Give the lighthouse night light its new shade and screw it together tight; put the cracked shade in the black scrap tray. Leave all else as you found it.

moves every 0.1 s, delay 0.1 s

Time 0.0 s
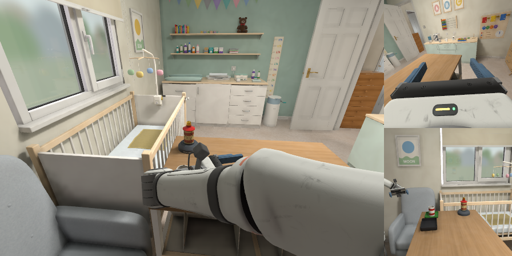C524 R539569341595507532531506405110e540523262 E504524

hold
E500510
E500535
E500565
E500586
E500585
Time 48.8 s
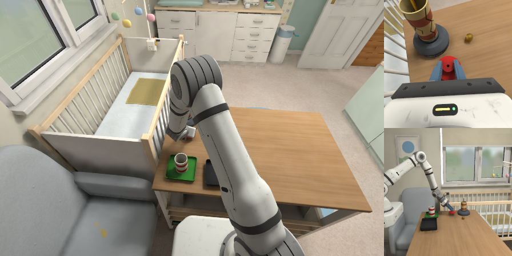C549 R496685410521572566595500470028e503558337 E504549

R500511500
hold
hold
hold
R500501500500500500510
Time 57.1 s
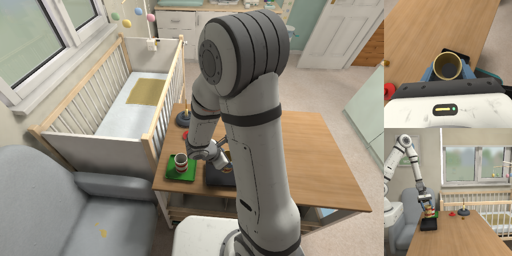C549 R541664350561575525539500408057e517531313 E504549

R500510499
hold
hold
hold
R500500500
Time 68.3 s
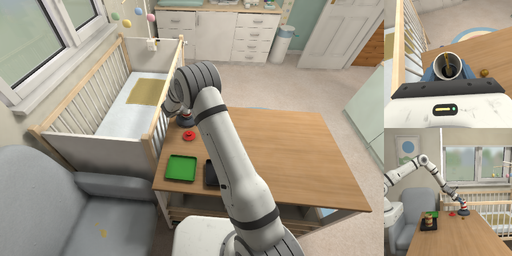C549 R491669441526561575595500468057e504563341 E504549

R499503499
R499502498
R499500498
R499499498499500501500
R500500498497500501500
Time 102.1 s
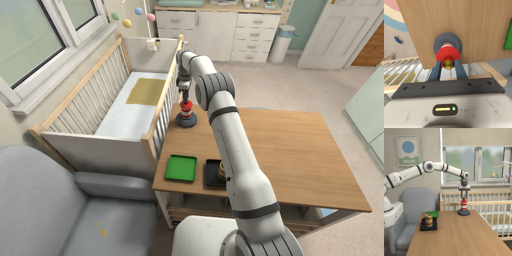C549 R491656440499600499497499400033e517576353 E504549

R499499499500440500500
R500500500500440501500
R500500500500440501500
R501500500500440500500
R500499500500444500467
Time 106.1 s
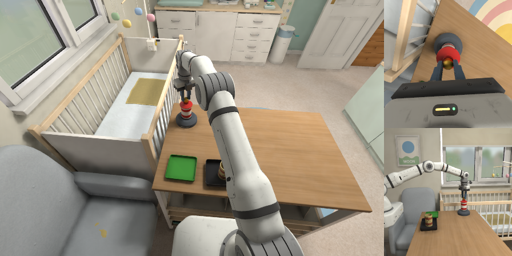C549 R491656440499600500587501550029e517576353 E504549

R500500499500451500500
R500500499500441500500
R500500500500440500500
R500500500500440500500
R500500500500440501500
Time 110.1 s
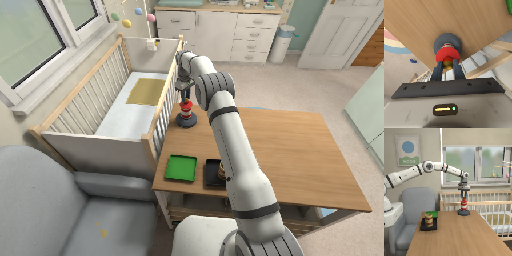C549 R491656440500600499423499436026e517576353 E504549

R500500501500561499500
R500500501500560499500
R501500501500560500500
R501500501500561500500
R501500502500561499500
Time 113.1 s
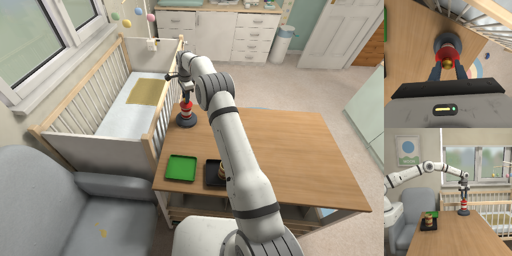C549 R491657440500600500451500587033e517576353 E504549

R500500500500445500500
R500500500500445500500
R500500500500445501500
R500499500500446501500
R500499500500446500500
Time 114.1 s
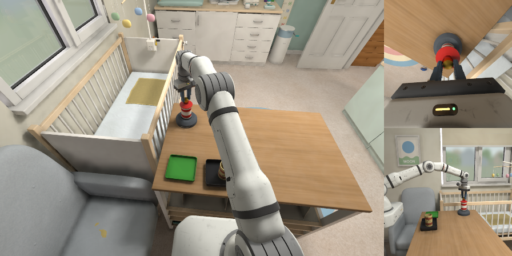C549 R491657440500600499417499444026e517577353 E504549

R501500501500551499500
R501501501500553499500
R501501501500553499500
R501501500500553499500
R501501500500553499500
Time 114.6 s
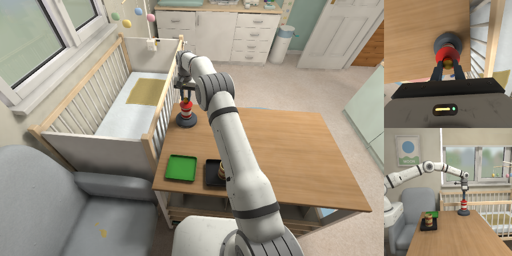C549 R491657440499600499404500527026e517577354 E504549

R501502501500553499500
R501502501500553499500
R500502501500552499500
R500502501500552499500
R500503501500549500500
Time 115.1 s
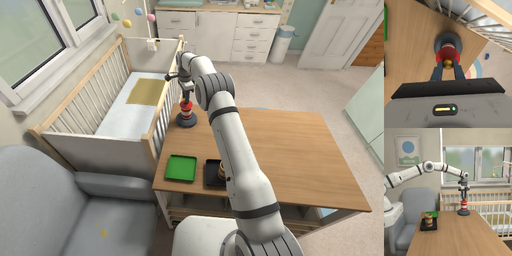C549 R491657440500600500476500597026e517576353 E504549

R500503501500531500500
R500503501500512500500
hold
hold
R500503501500520500500
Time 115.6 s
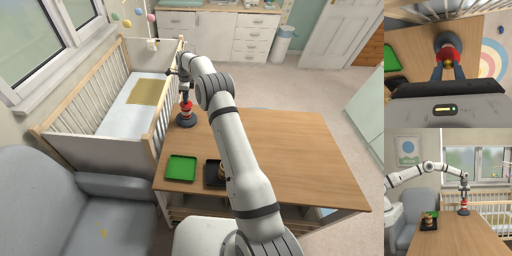C549 R491657440500600500513500599026e517576353 E504549

R500503501500539500500
R500503501500546500500
R500502501500543500500
R501502501500528500500
hold
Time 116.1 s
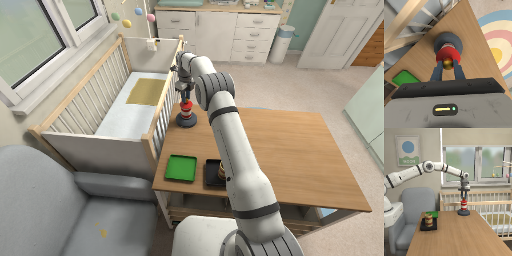C549 R491657440499600500566501576026e517576353 E504549

R501502501500503499500
hold
hold
R501498501500501500510
R501496501500501500515
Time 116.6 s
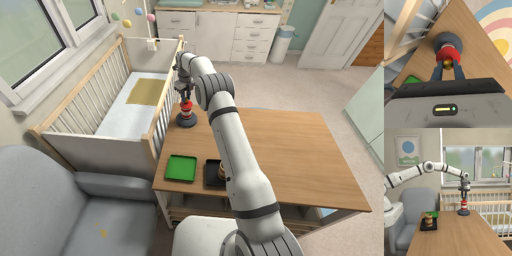C549 R491657440500600499573501569025e517577353 E504549

hold
R500498499
R499499499
hold
hold
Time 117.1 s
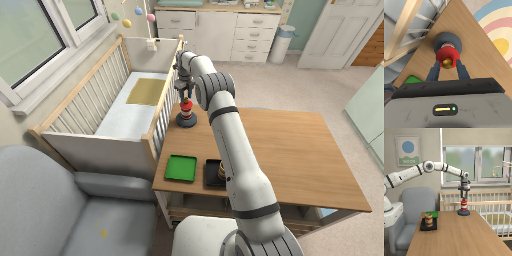C549 R491656440500600499573501568040e517576353 E504549

hold
R500492500
R501483499
R502474496503499499500
R503470492507500499530
R504471486512500500500
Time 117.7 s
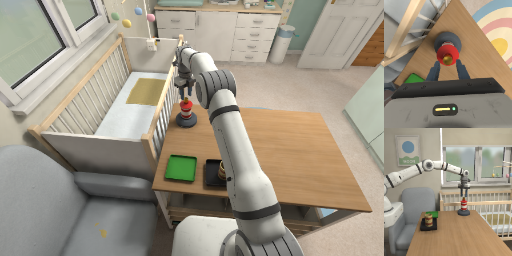C549 R491648439500600502573498569040e518567348 E504549

R506477482516500502500
R506481479517500505500
R505482479516499509500
R504483479514498513500
R503484480511498515500
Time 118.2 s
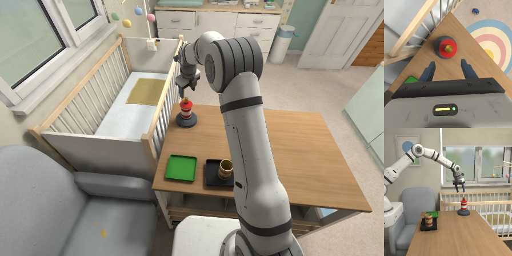C549 R494637429490595530573487567070e525540329 E504549

R502485480508498516500
R501486481506498517500
R501486482503497518500
R501487484501497517500
R500491489500497513500
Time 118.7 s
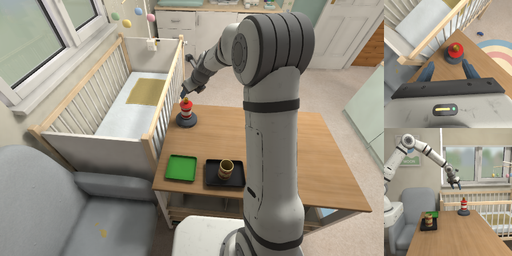C549 R495629419461583539573502569070e533530318 E504549

R499494493500498508500
R499497496500499504500
hold
hold
hold
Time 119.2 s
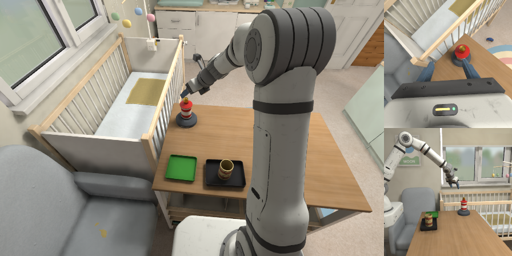C549 R495627416452579538571509570070e535529317 E504549

hold
hold
hold
hold
hold
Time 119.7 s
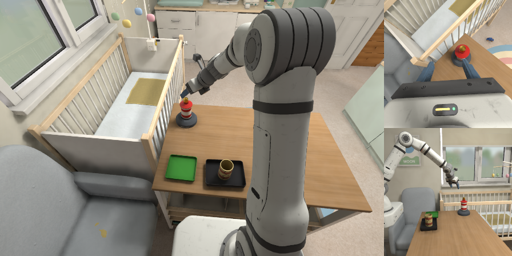C549 R495627416452579538571509570070e535529317 E504549

hold
hold
hold
hold
hold
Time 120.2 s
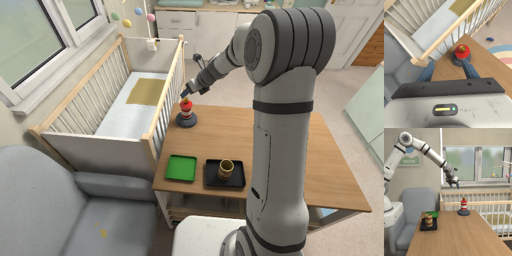C549 R495627416452579538571509570070e535529317 E504549

done
